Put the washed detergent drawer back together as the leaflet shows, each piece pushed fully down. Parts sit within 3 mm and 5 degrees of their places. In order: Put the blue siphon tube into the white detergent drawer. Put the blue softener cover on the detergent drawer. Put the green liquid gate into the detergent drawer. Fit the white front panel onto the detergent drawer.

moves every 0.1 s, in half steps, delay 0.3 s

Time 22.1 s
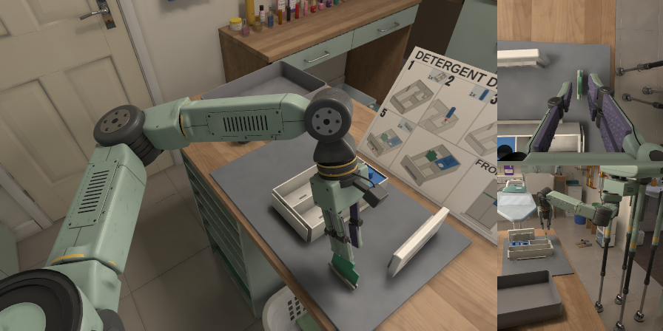C544 R535628324517592465418494444024e437588360

R501530494
R500524497
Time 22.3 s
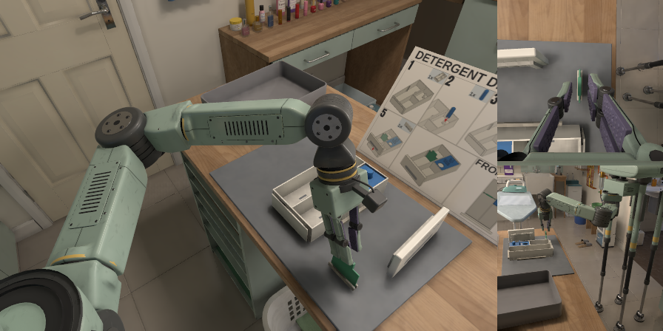C544 R536632323517592465417494445024e437591360

hold
R500504500
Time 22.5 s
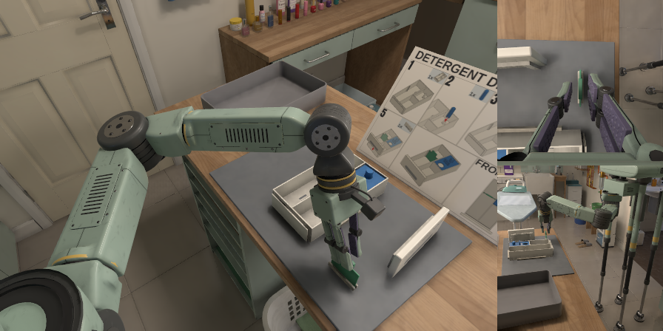C544 R536636323517592465417495445024e437592360

hold
R500500500500500500476
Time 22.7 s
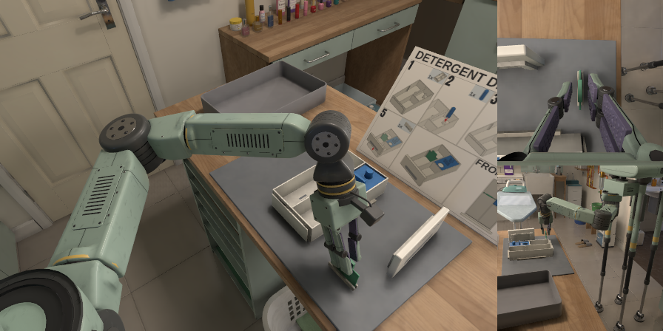C544 R536638322517592465417495445024e437593360

hold
hold
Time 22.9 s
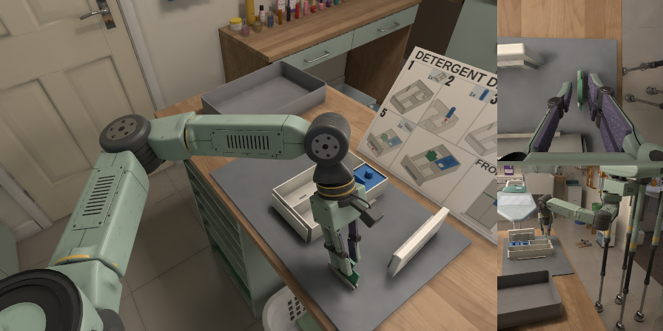C544 R536638322517592465417495445024e437593360

hold
hold
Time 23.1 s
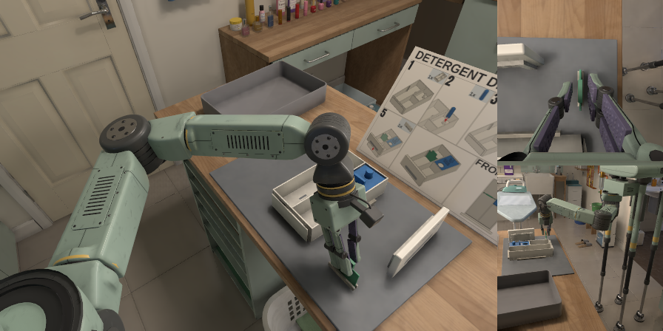C544 R536638322517592465417495445017e437593360

hold
hold
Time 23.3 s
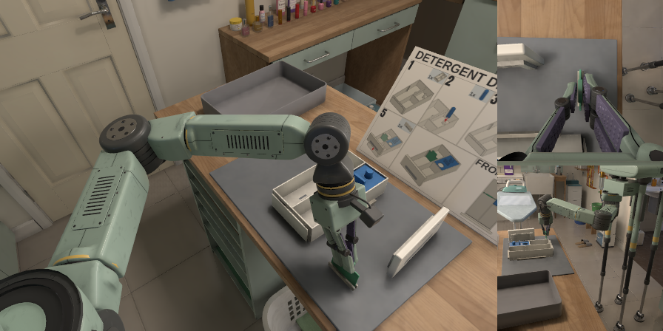C544 R536638322517592465417495445006e437593360

hold
R500500500
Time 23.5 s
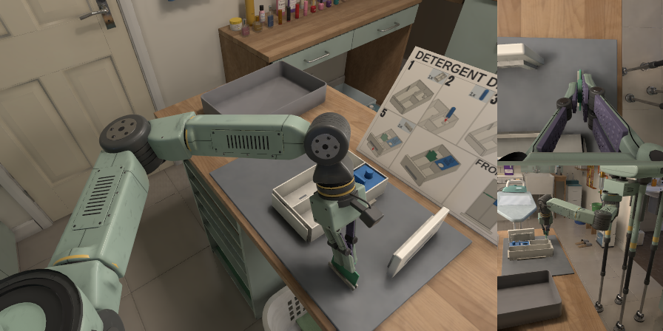C544 R536638322517592465417495445005e437593360

hold
hold
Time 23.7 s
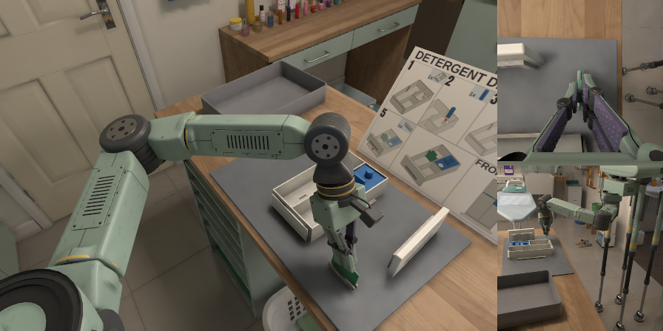C544 R536638322517592465417495445005e437593360

R500478500
R499456506
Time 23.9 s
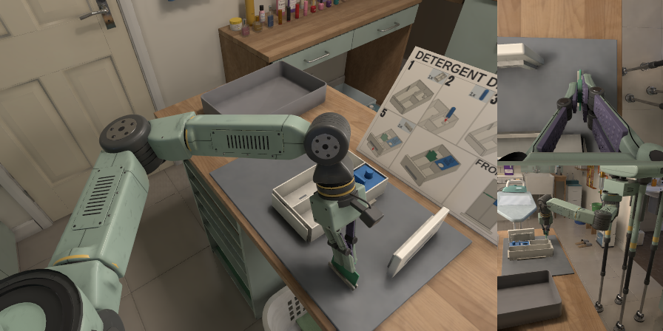C544 R536638322517592465417495445005e437593360

R501436524
R503430549
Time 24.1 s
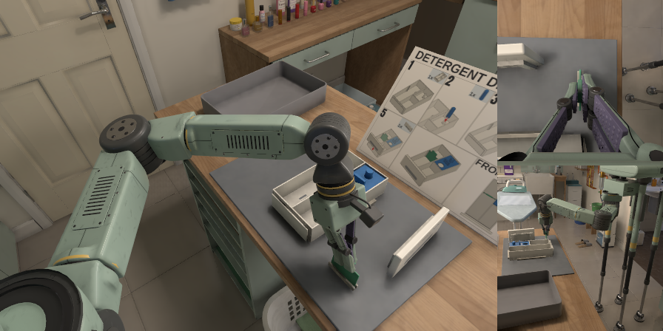C544 R536637322517592465417495445005e437593360

R504438573502500499500
R504456592503500498500
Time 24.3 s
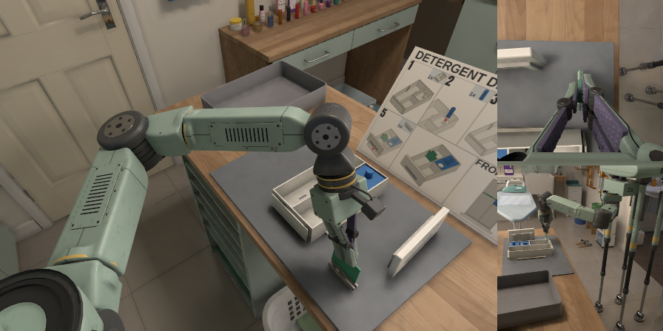C544 R536630325517592465417495445005e437589360

R505472603502500496500
R505482606502500496500
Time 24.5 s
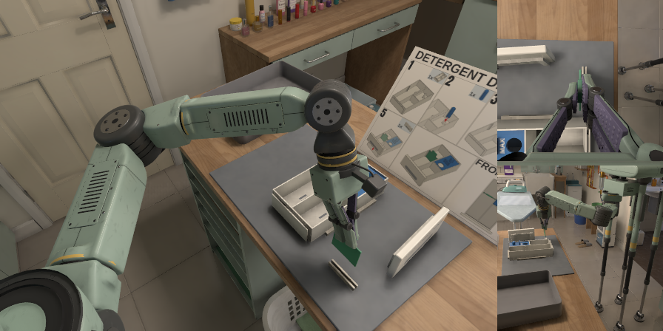C544 R536623332518592465417495445005e437587360

R505490606503500498500
R505494609503500498500
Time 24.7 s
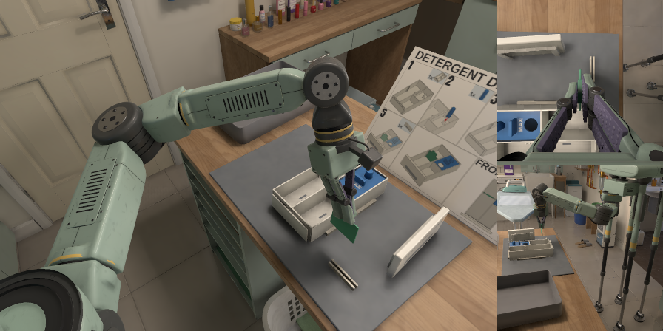C544 R537620343519592465416497445005e437586360

R506498607503500498500
R506500607505500496500
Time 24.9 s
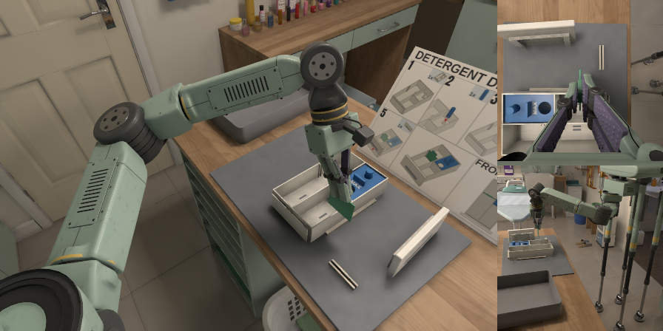C544 R537618354520592466416498445005e439586360

R506506595
R504512579
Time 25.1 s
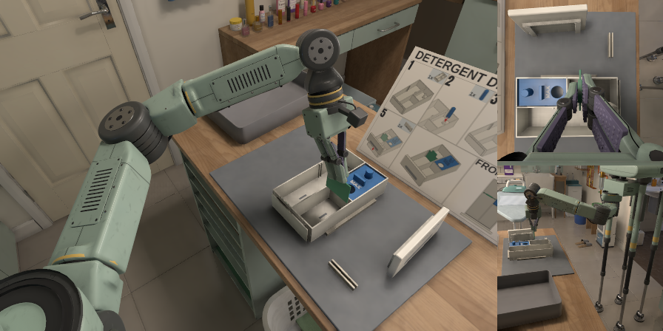C544 R537618366521592466416499445005e442586360

R504518556
R502520532
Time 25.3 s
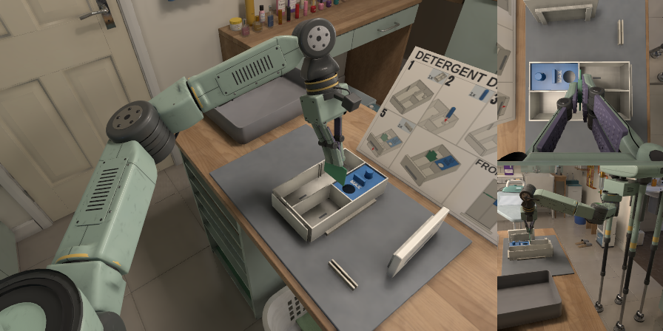C544 R538618376522592466416500446005e446586359

R503516513
R501506504
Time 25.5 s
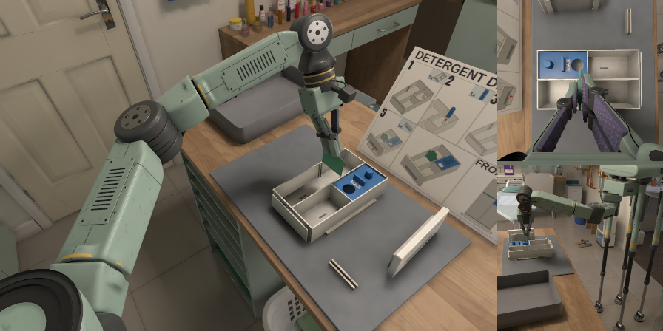C544 R538620382522592467416500445005e449586359

hold
hold
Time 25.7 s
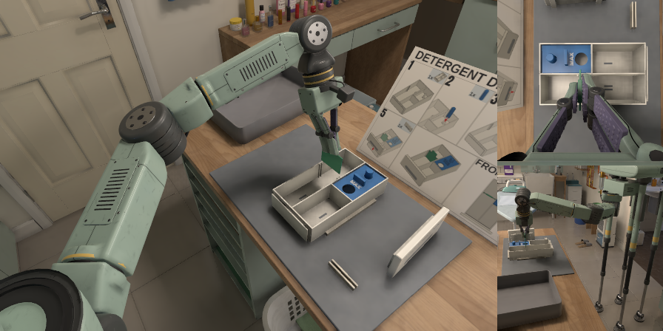C544 R538622384522592467416500445005e449587359

R500516500
R500532500500498500500
R500542500
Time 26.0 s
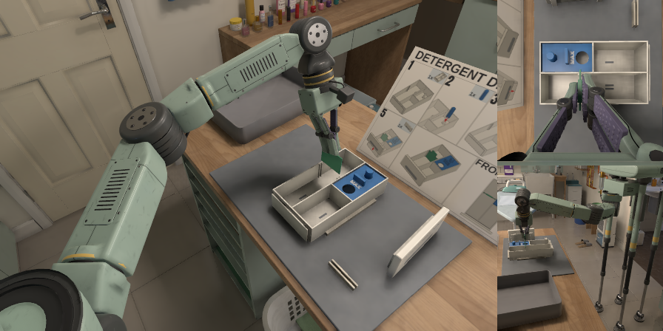C544 R538622384522592468416501445005e449587359

R500542500
R500542500
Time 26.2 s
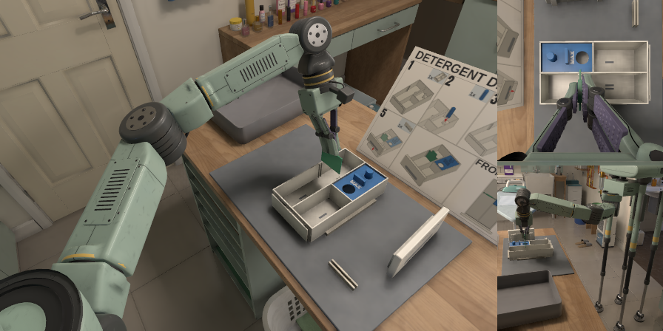C544 R538624384522592468416501445005e449588359

R500542500
R500538500
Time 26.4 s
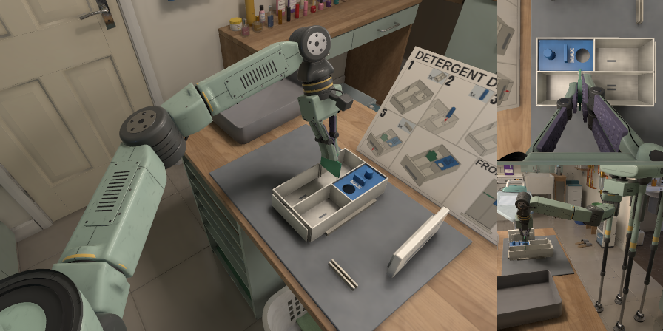C544 R538628384522592468417501445005e448591360

R499530498
R499518498
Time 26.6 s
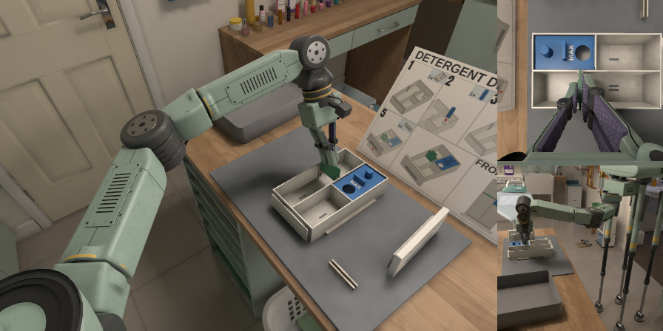C544 R538633384522592468417501445005e447593360

R500506500
hold
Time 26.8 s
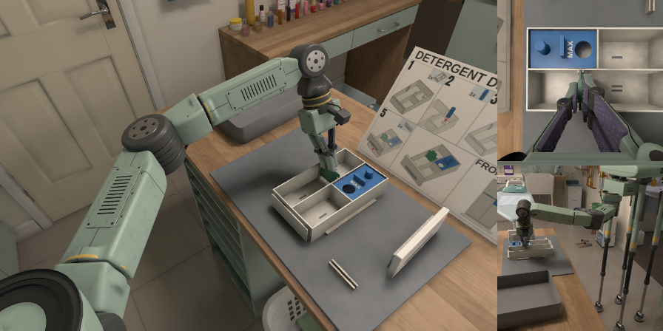C544 R538637384522592468417501445005e447595360

hold
R500504500500500500510
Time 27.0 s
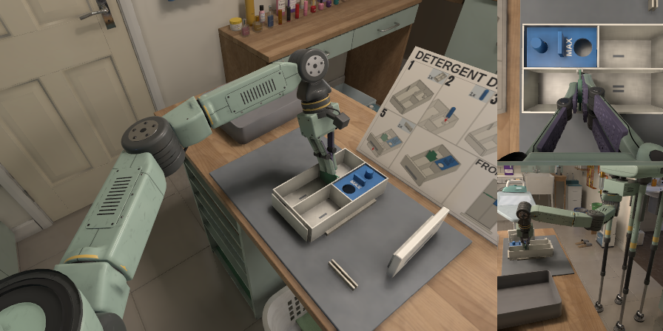C544 R538637384522592468417501445005e447595360

hold
hold
R501500502
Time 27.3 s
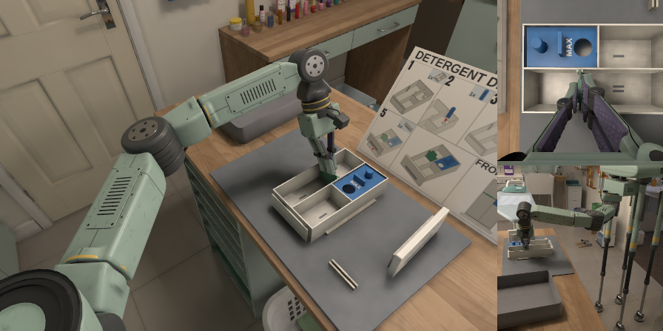C544 R538637384522592468417501445005e447595360

hold
hold
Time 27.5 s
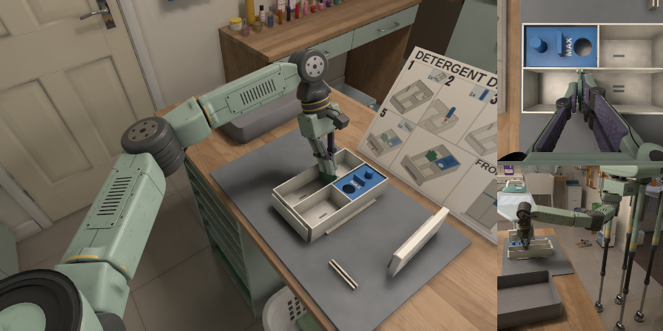C544 R538638384522592468417501445013e446595360

R500486500
R500460497
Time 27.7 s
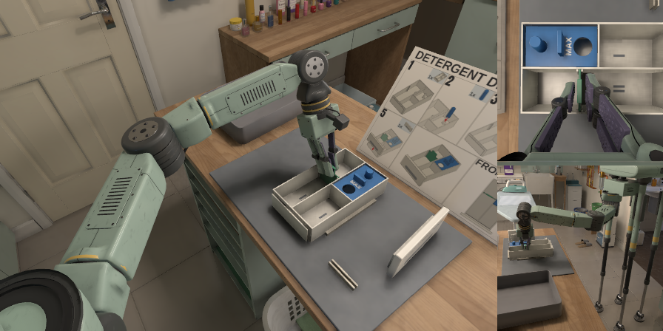C544 R538638384522592468417501445016e447595360

R513444482504484502516
R532444454510458503500
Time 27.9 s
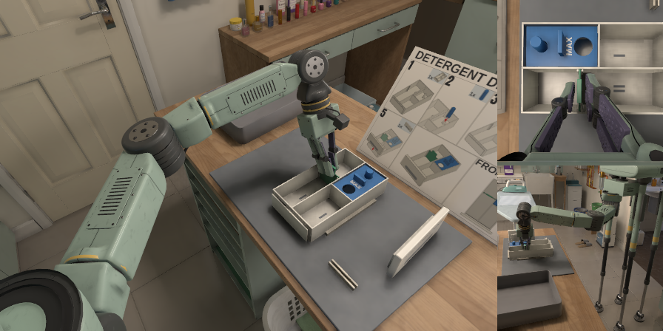C544 R538638384522592468417501445016e447595360

R546458433511438501500
R550472425510430500500
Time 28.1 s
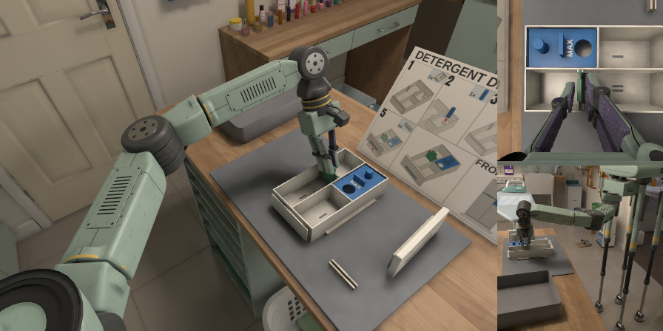C544 R539633384523592469418501443016e447592360

R551484423509428498500
R550490425505426496500
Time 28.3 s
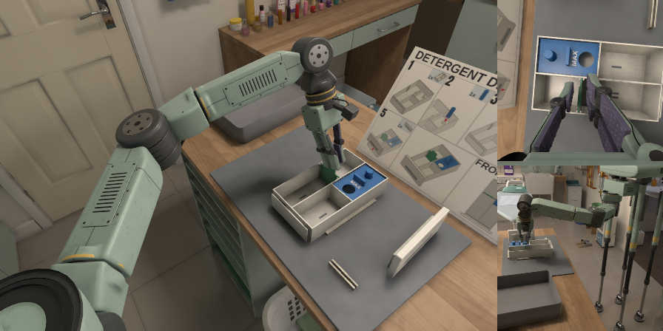C544 R543627378527594477429503429026e443587360

R546492430501428494500
R548494429498426494500
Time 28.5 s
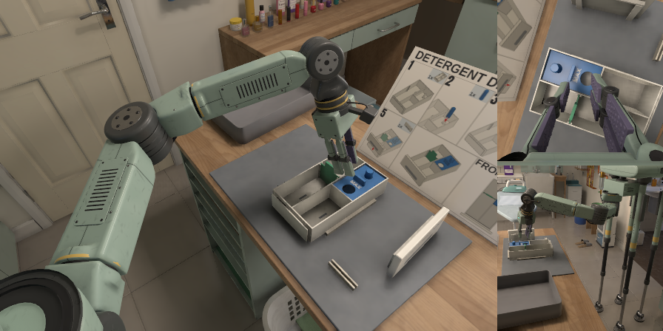C544 R548625370531594489450506413032e442582359

R550494425497426492500
R550496422494426492500
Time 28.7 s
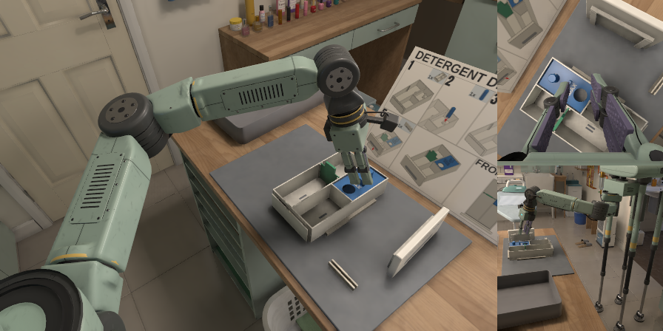C544 R554624362534594499474508404032e444577358

R550498422494428492500e575482482
R555502421492430493500e588496479
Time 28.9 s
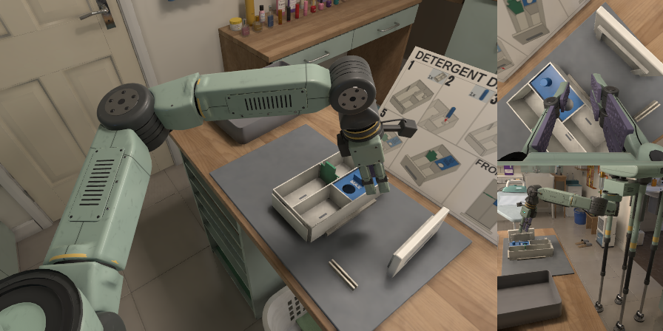C544 R559623355535593508501508400032e449572356

R549510430493442495500e583494475
R537518447495458497500
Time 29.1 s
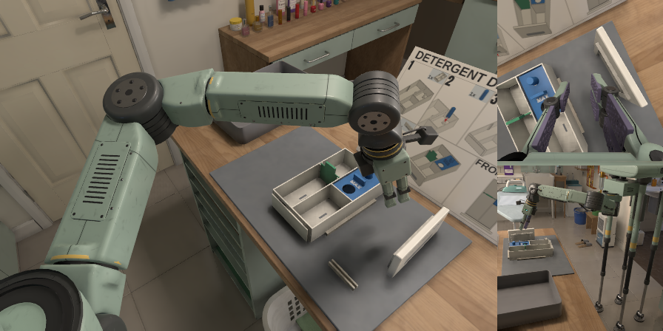C544 R564623346535593515527506404032e456569354

R520520474498478497500
R510512490499492498500
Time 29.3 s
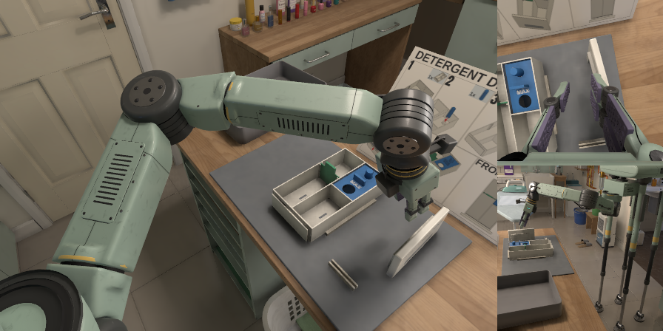C544 R570623338532592521550502413032e466568351

hold
hold
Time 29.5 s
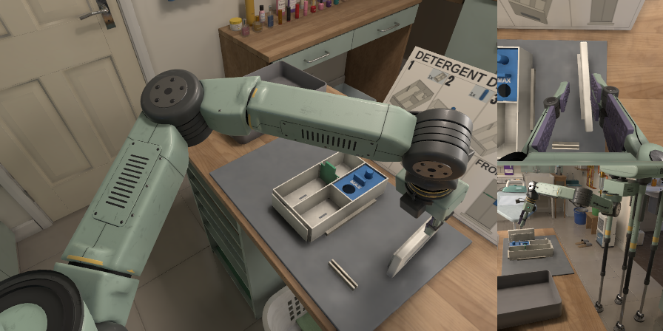C544 R573625333530592524561501420032e470568350

hold
R501516502
